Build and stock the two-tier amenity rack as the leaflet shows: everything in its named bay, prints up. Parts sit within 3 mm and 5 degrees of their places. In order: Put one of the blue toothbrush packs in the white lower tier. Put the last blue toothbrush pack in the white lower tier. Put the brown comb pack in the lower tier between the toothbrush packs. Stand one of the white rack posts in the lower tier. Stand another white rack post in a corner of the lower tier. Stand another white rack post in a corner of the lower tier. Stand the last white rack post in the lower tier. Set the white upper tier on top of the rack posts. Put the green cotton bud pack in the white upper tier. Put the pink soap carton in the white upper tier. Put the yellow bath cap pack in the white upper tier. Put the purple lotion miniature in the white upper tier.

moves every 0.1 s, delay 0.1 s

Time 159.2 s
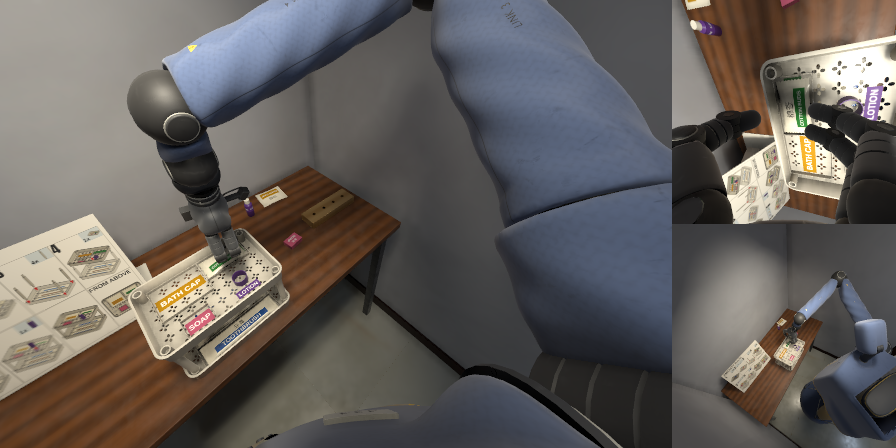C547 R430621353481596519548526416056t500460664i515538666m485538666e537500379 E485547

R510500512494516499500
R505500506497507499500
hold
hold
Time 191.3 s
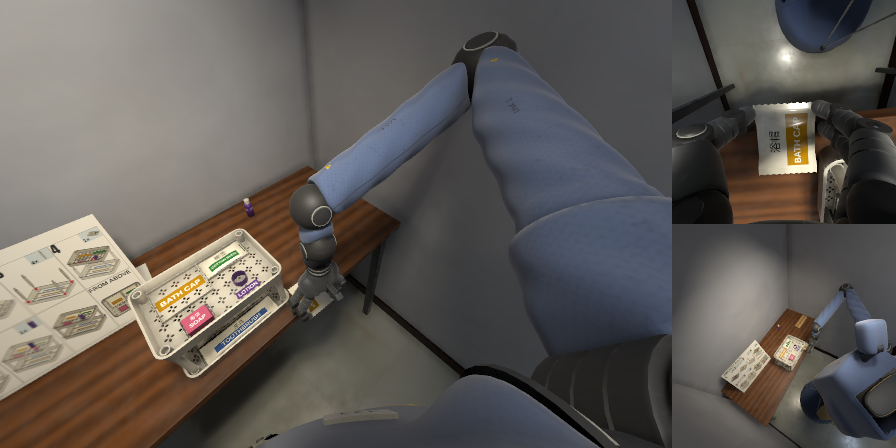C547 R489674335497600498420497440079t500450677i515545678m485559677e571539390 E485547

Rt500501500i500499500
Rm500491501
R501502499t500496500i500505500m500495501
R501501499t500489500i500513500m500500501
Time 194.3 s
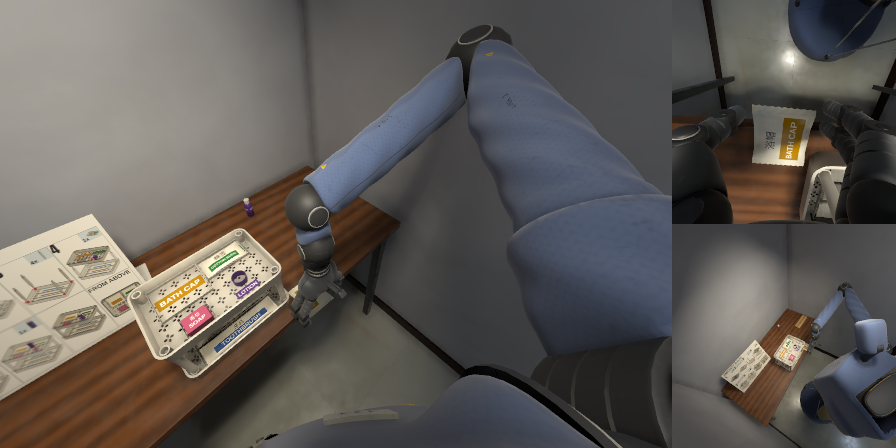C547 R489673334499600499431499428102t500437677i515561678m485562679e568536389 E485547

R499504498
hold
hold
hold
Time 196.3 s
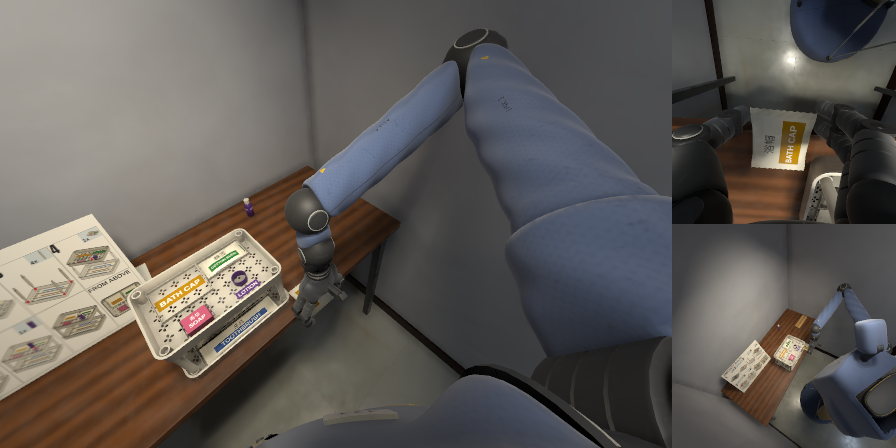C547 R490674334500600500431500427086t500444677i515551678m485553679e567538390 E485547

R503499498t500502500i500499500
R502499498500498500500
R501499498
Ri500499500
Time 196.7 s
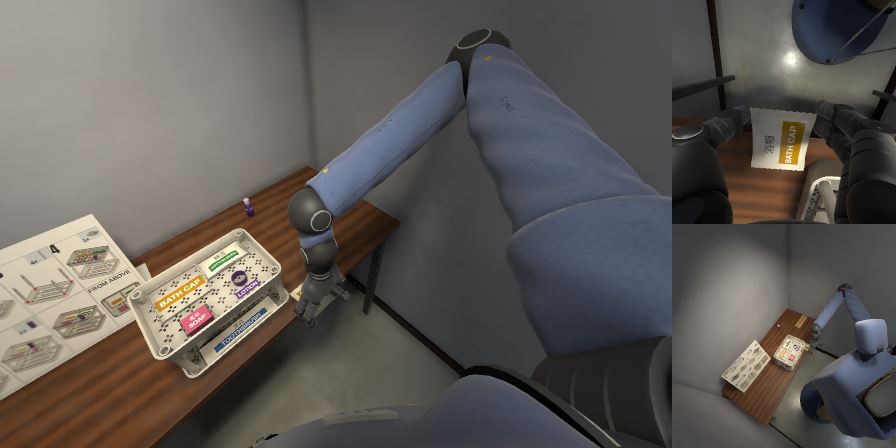C547 R491674334500600500434500425085t500444677i515551678m485553679e568538390 E485547

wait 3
Rt500502500
hold
hold
Rt500501500m500499500
Rt500499500m500499500
Rt500498500i500502500m500502500
Rt500497500i500503500m500503500
Rt500496500i500505500m500505500
Rt500496500i500508500m500505500
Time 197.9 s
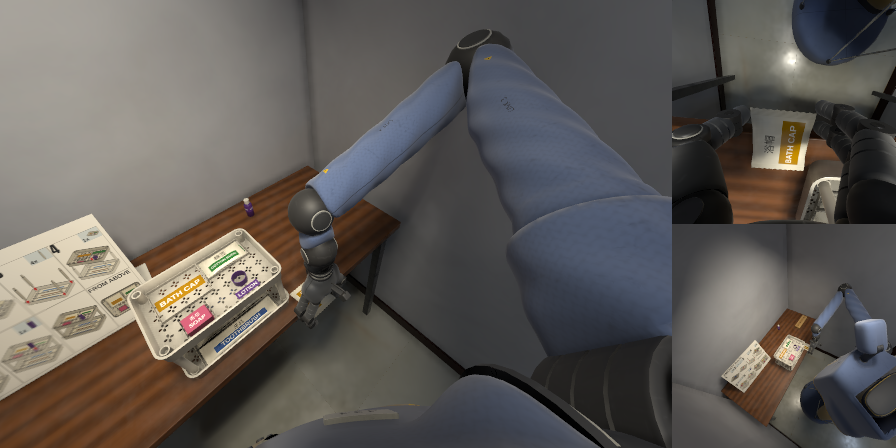C547 R492674334500600500434500425087t500443677i515551678m485554679e568538390 E485547

Ri500507500m500504500
hold
hold
hold
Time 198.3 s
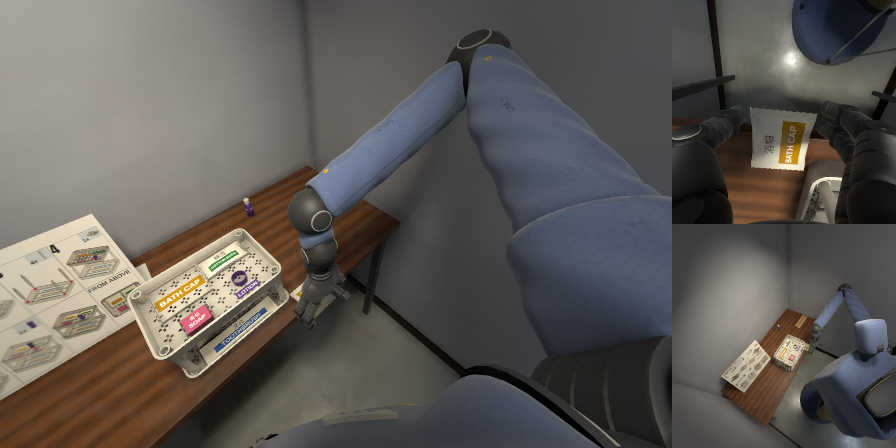C547 R492674334500600500434500425097t500439677i515559678m485559679e568538390 E485547

R499499500
R497499501500501499500
R496498502500502499500
R496498503500503500500
R497499502
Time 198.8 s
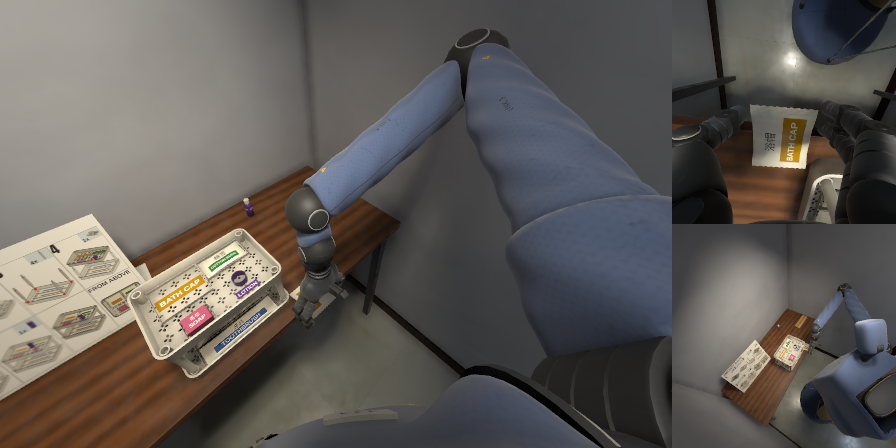C547 R491674335501600500433500426097t500439677i515559678m485559679e567538390 E485547

hold
hold
Rt500506500i500496500m500497500
hold
Rt500506500i500496500m500496500
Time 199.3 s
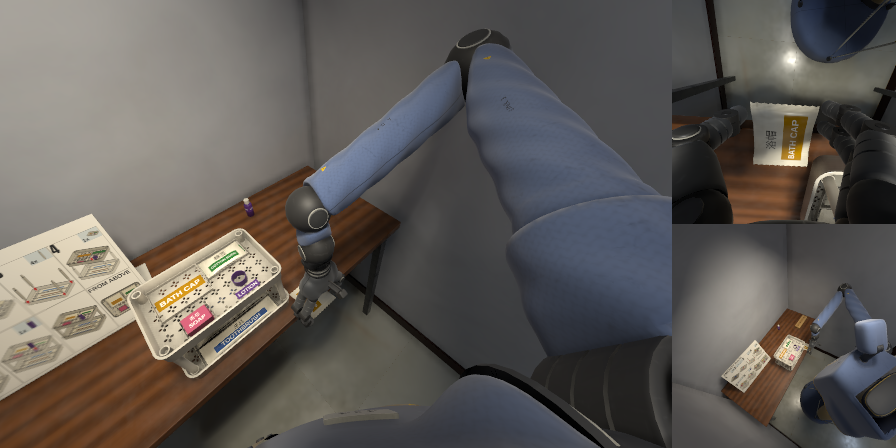C547 R490674335500600500432500427096t500440677i515559678m485558679e568538390 E485547

Ri500495500m500496500
Rm500496500
Rt500497500i500501500m500496500
Rt500501500i500500499m500500499
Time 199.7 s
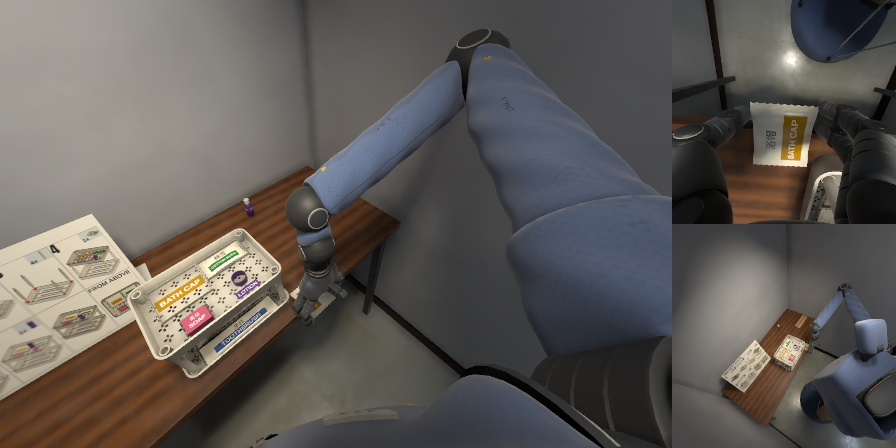C547 R490674335500600500432500427088t500444677i515554678m485554679e568538390 E485547

Rt500504500i500498500
hold
Rm500499500
Ri500497500m500497500
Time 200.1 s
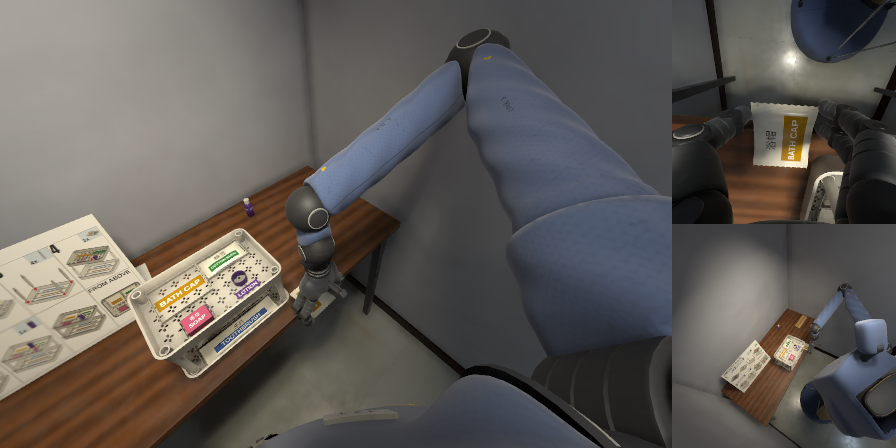C547 R490674335500600500432500427087t500445677i515555678m485555678e568538390 E485547

hold
Rt500503500
Ri500497500
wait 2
R499492499
R500485499e502486497
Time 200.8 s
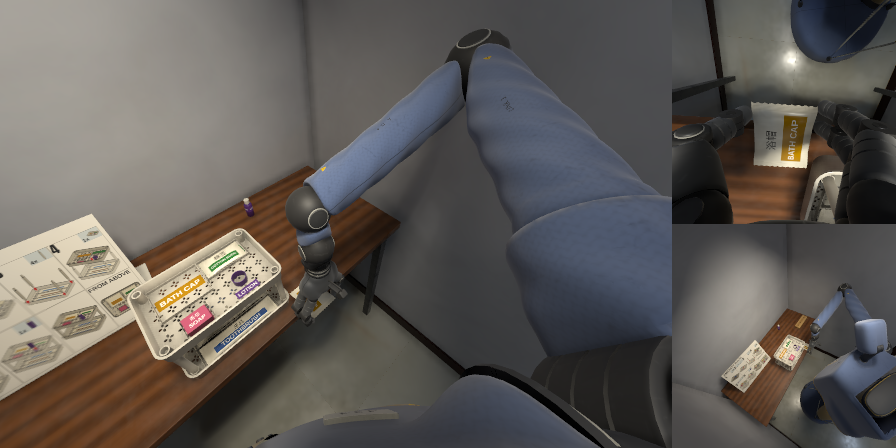C547 R490674335500600500432500427085t500446677i515554678m485554678e568538390 E485547

R500479501501500500500e506481497
R500474503502500501500e512479496
R501464509504500502500e519472493
R502454514505500503500e526463489
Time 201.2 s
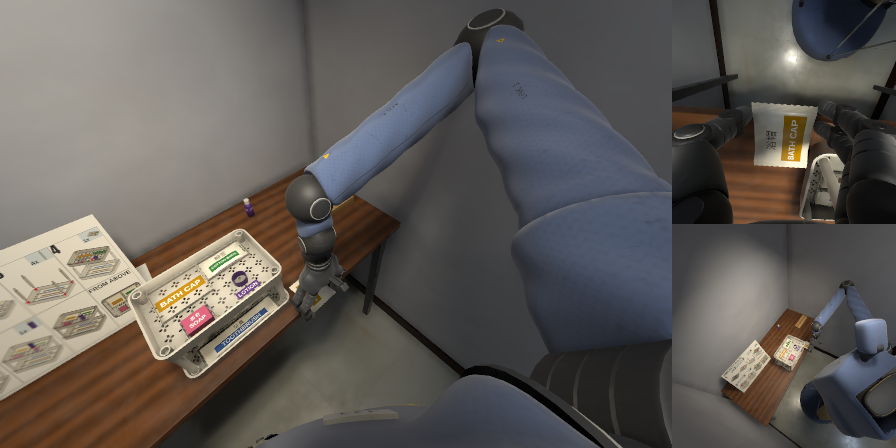C547 R491665337499600502432501427085t500446677i515553678m485553678e569531388 E485547

R500447516507500504500e529460487
R498445516508498505500e528458484
R493446516507494503500e520458483
R487447515507489501500e514461484
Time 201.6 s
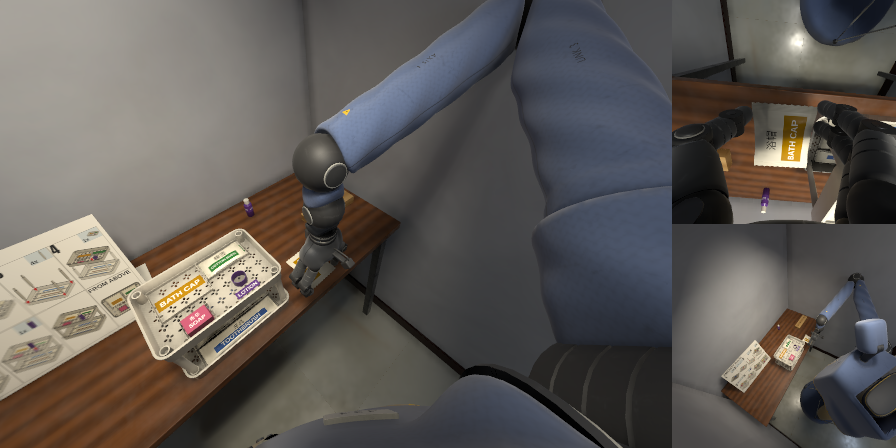C547 R490644344492599511433503426084t500446677i515553678m485553678e579514383 E485547

R479449513506482499500e504464486
R471453510505477498500e494467488
R461461505505473497500e478472492
R454472499506470496500e465479496
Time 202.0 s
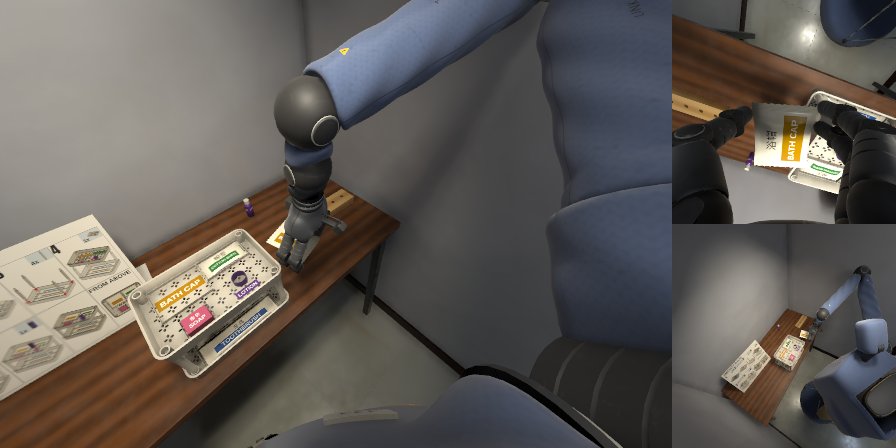C547 R480623350490598517456510411084t500446677i515553678m485553678e579497377 E485547

R448482494506469496500e455485498
R447490490506469496500e451491500
R448497486506468496500e448496500
R448501484506468496500e446498498
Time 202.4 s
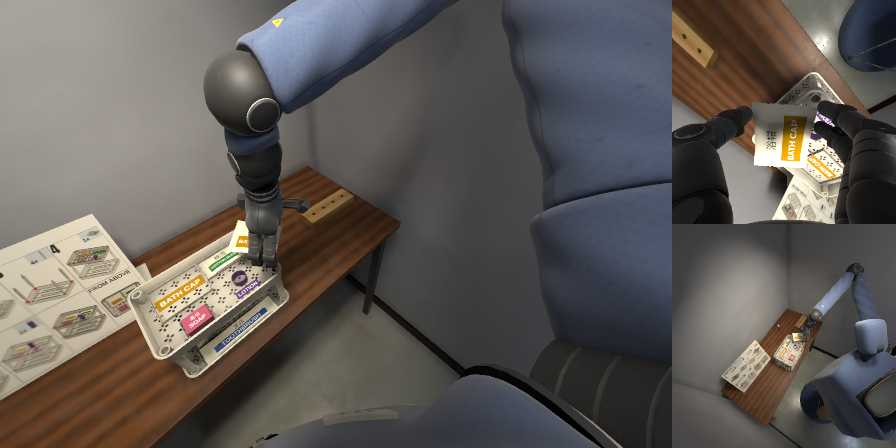C547 R460617347488597519500519402084t500447677i515553678m485553678e560489375 E485547

R447504482506469494500e439498495
R447505482506470492500e433501492
R448506480506473490500e429507491
R449507480506476489500
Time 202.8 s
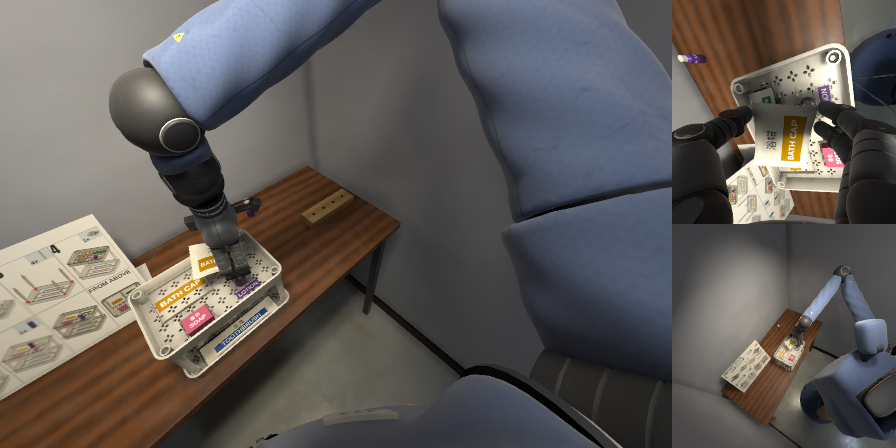C547 R438619340489597522545524414084t500447677i515553678m485553678e533487373 E485547

R451506480506481489500
R453504480506485490500
R462503483504490494500e447491470
R475502488502495497500e467489476
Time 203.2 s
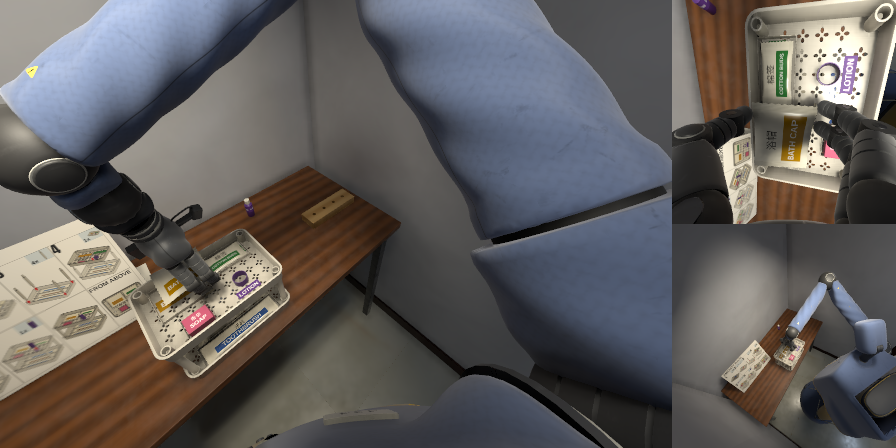C547 R419622333498596527569521431084t500447677i515553678m485553678e503488363 E485547

R488499494501498499500e484494487
Re497501498
hold
hold
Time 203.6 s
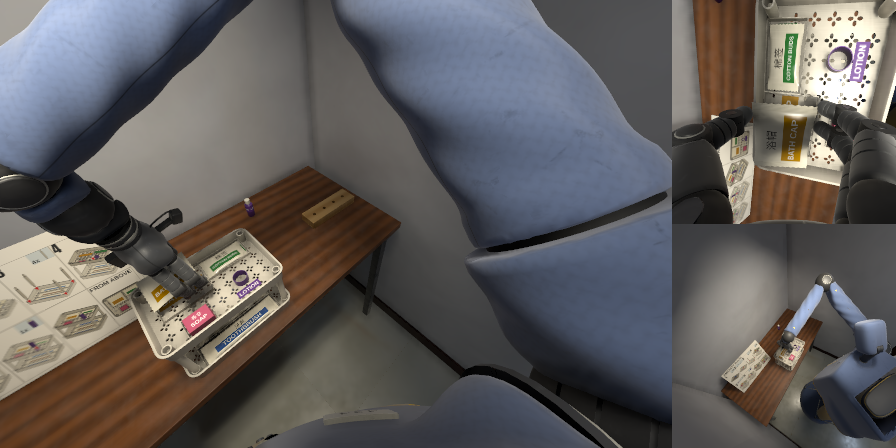C547 R414622331499596528571520433084t500447677i515553678m485553678e494485356 E485547

hold
R499499498
hold
hold
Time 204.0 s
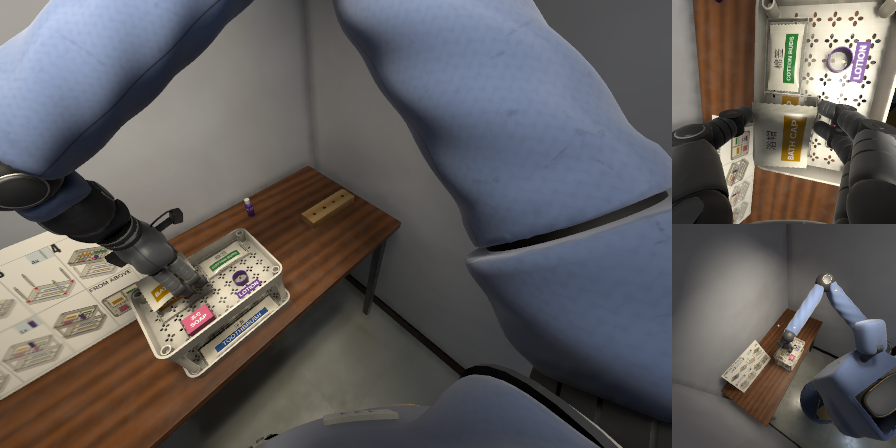C547 R414622331499596528571520433084t500447677i515553678m485553678e494485356 E485547

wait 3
R500500499
hold
hold
R500499499
hold
hold
R501504499
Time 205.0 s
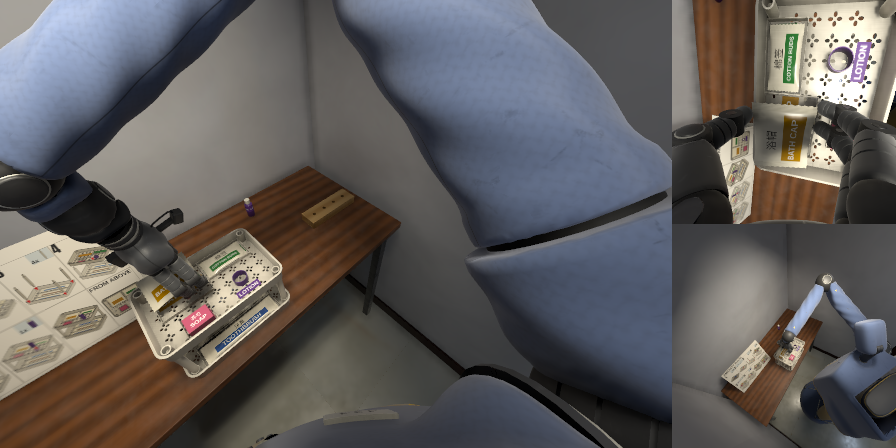C547 R414622331499596528571520433084t500447677i515553678m485553678e494485356 E485547

R502511500
R502514500
R501513500
R500511499
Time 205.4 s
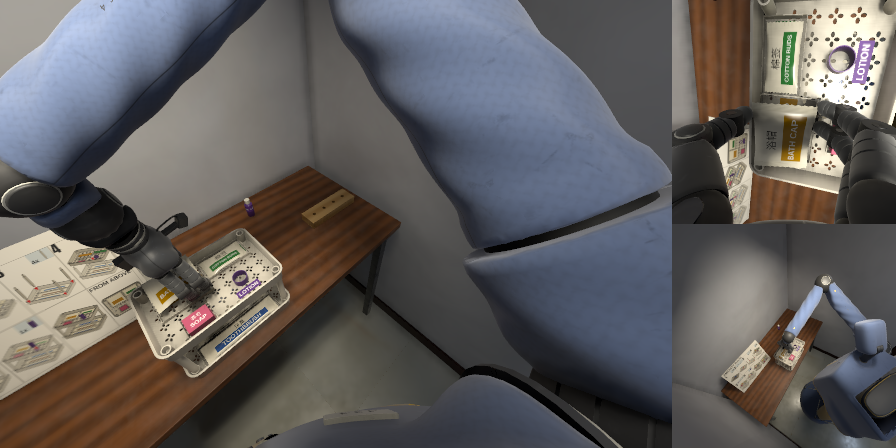C547 R415625331499596528571520433084t500447677i515553678m485553678e493487358 E485547

R500509498t500503500i500497500m500498501
R500505498t500501500i500499500m500499500
R500502499t500499500i500501500m500501500
Rt500498500i500502500m500502500
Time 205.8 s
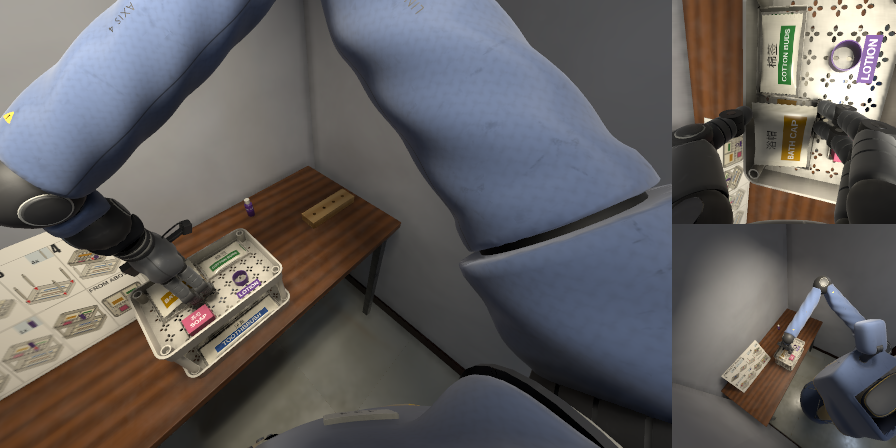C547 R415630331499596528571520433084t500447677i515553678m485553678e492490358 E485547

Rt500496500i500504500m500504500
Rt500497500
Rt500497500i500502500m500502500
hold
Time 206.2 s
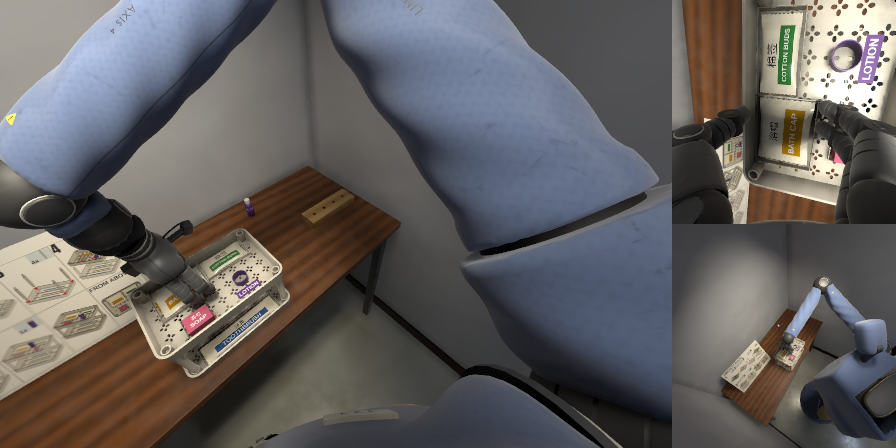C547 R415630331499596528571520433091t500443677i515556678m485556678e492490358 E485547

hold
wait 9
R499489499
R496480500500499501500
R487480502500499506500
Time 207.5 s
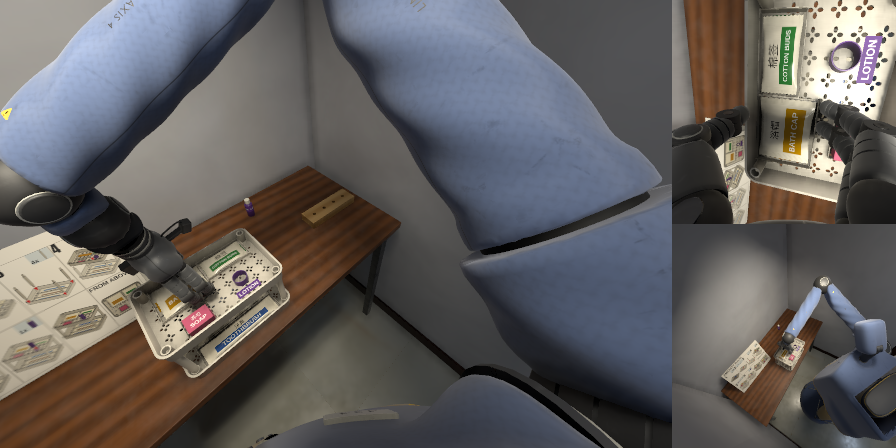C547 R415628331499596528571521433092t500442677i515557678m485557678e492490358 E485547

R478487504499498511500
R472495507498498514500e520509516
R471501508497498514500
R477507505498499510500
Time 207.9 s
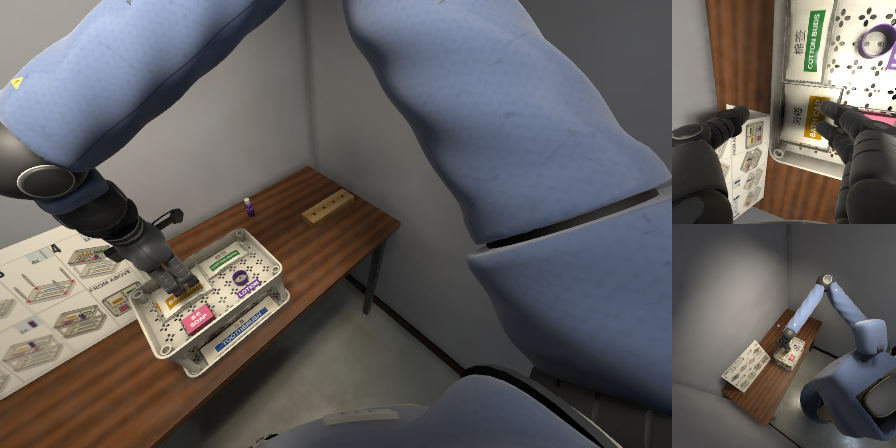C547 R405624334484595526569530434092t500442677i515557678m485557678e498489361 E485547

R485509503499499506500
R492509499500499503500
R497507499
R500504498
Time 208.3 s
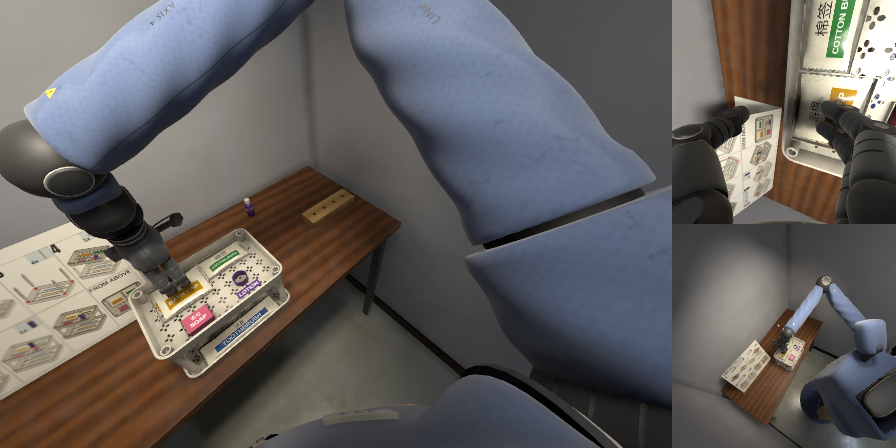C547 R399627335476594524568534435092t500442677i515557678m485557678e500495365 E485547

R500503498
R499502498
hold
R498500498
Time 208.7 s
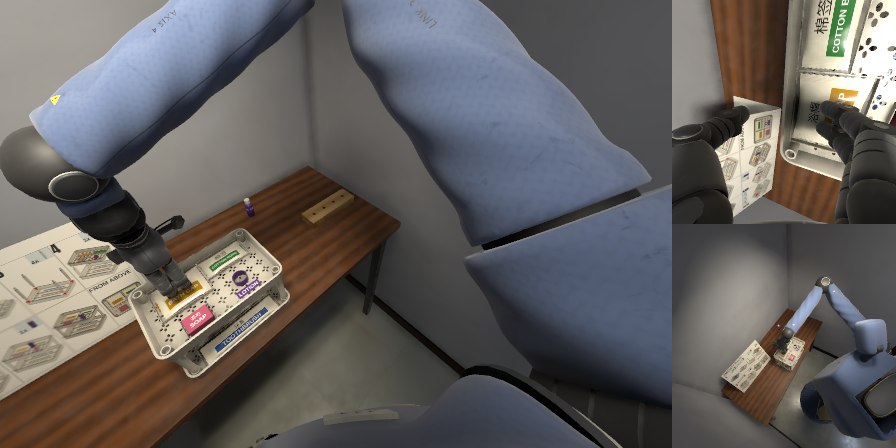C547 R399629335476594524568534435092t500442677i515556678m485556678e499496366 E485547

R498499497
R498497498
R499495499
R500493499
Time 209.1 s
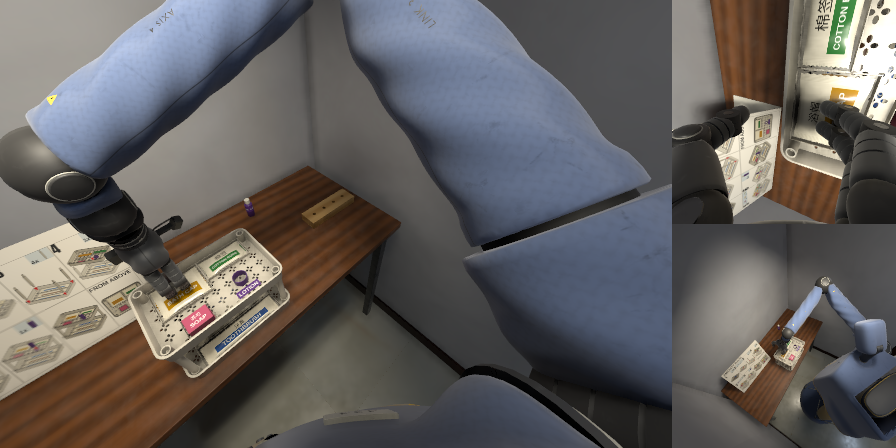C547 R399628334476594524568534435092t500442677i515556678m485556678e499496365 E485547

R500493498
hold
R500498499
hold
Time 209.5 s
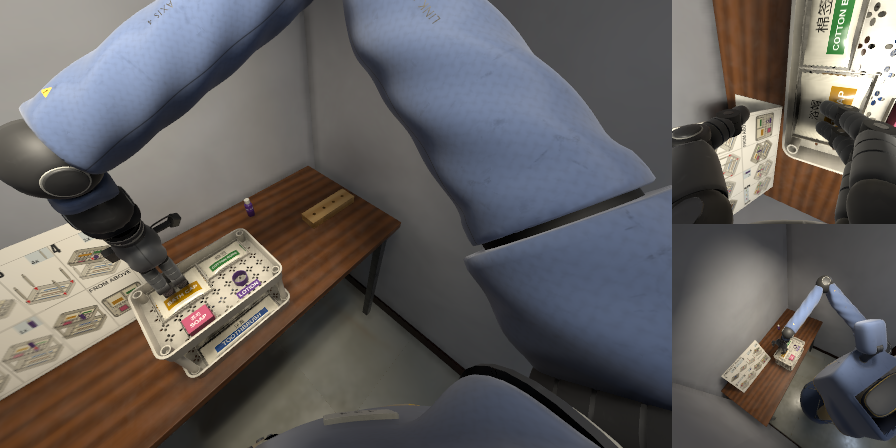C547 R399626334476594524567534435092t500442677i515556678m485556678e499495365 E485547

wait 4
R499491499
R500482500500501500500t500504500i500496500m500496500
R502475508499504501500t500512500i500488500m500488500
R505474519497507502500e525490506
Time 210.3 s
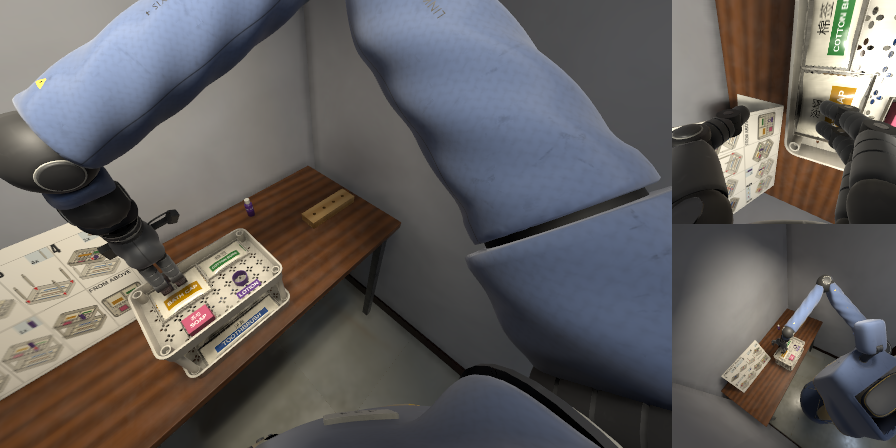C547 R399623335476594524567534434091t500443677i515556678m485556678e501492364 E485547

R508480535495513505500t500511500i500488500m500488500e537499515
R511490547493518507500t500512500i500488500m500488500e543511522
R512500553492522508500t500512500i500488500m500488500
R512506553492525508500t500501500i500499500m500499500
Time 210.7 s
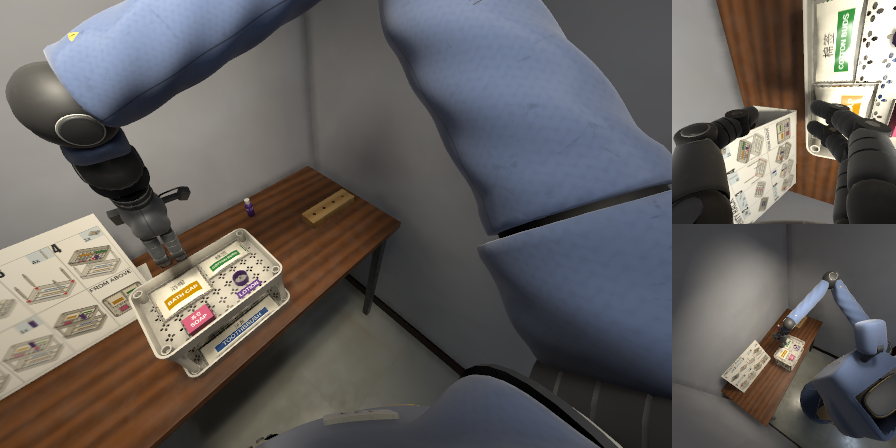C547 R402615348474594522552533421063t500457677i515542678m485542678e514492370 E485547

R511510552493528508500t500503499i500497499m500497499
R511512550494529507500t500501500i500499500m500499500e526526517
R511513549494530507500t500506499i500496499m500495499e522524514
R511515550494532507500i500497500m500497500e520525513
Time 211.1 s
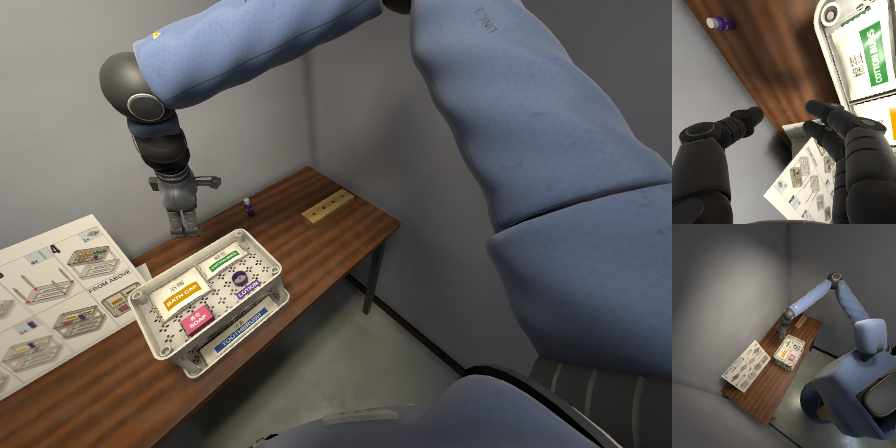C547 R406619370472594522515527405052t500462676i515537678m485537678e528502378 E485547

R511517549494531507500t500503500i500497500m500497500e517529513
R510518550494531507500t500501500i500499500m500499500e516529512
R510518549494530507500t500502500i500498500m500498500e512527510
R510519549495529506500t500501500i500499500m500499500
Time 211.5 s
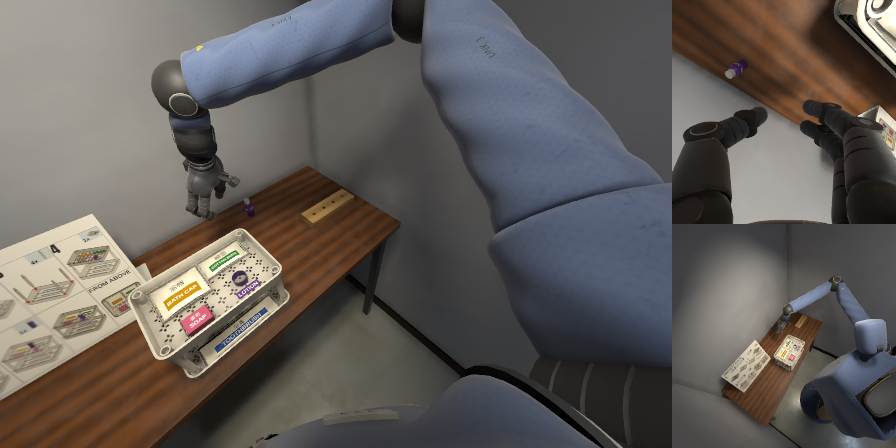C547 R411626389474593525474518405045t500466676i515534678m485534678e535513383 E485547

R510519548495527504500t500502500i500498500m500498500
R511521548494526503500t500501500i500499500m500499500
R510520546495522503500t500502500i500498500m500498500
R509519541497517503500t500499500i500499500m500500501e500523505
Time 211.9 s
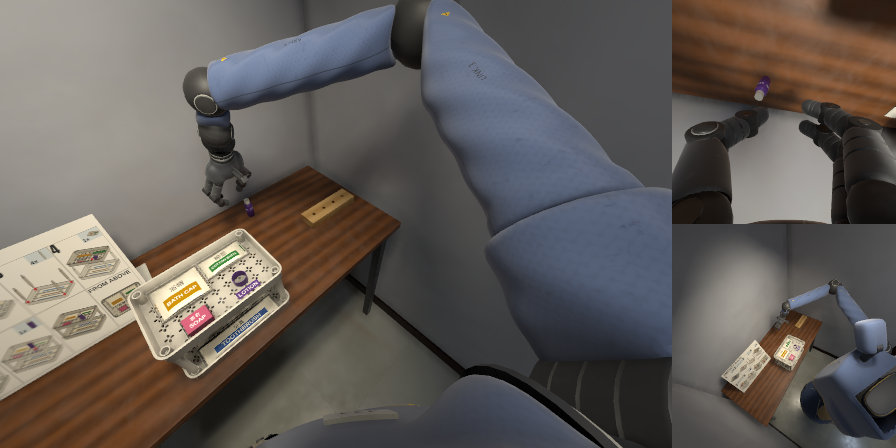C547 R415634410478594526437507423042t500468676i515532678m485532678e538523386 E485547

R506513529498512502500e499516503
R504508518499507501500e498509501
R501504508500503500500e498508501
Rm500500499e499506501
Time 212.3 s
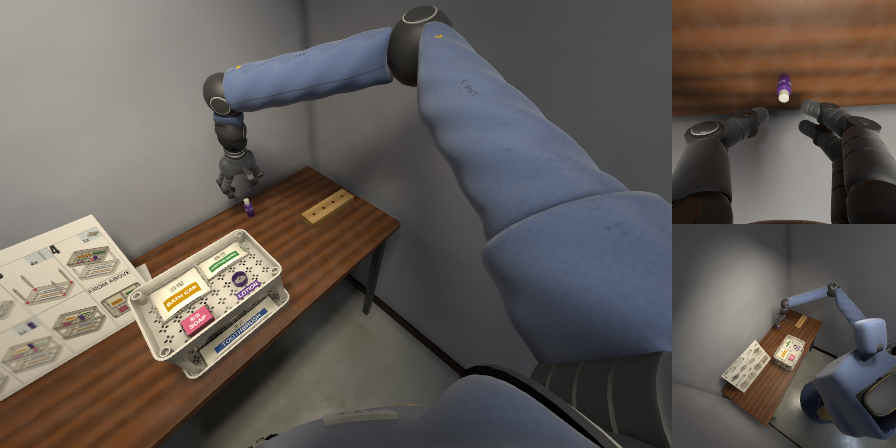C547 R419642426481595525420500440042t500467676i515531678m485532679e538530387 E485547

hold
hold
hold
hold
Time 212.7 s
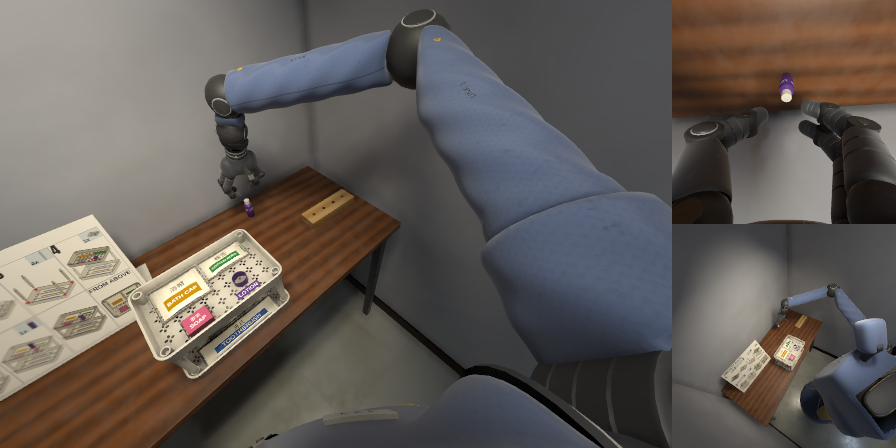C547 R419643427481595526420500440042t500467676i515531678m485532678e538531388 E485547

hold
hold
hold
R499498498
R498498498
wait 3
R498510501
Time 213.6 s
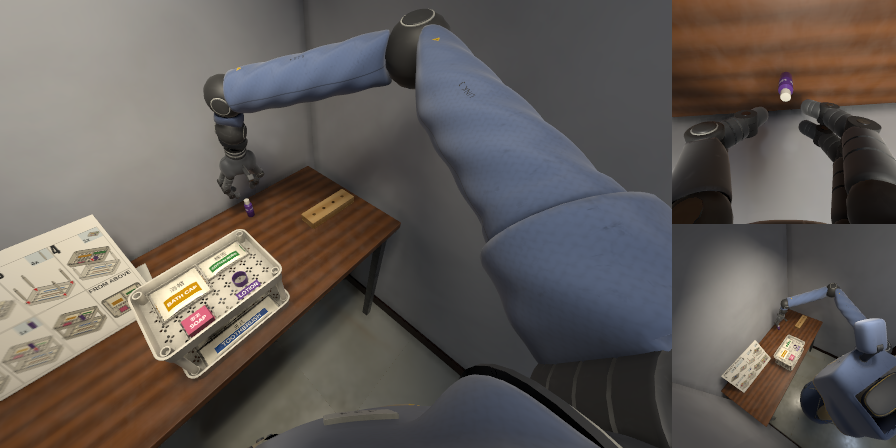C547 R418643427481595526420500440042t500467676i515531678m485532678e538531388 E485547

R496522503
R496532503e492523502
R496533502500501501500e494523502
R498532500e495521501
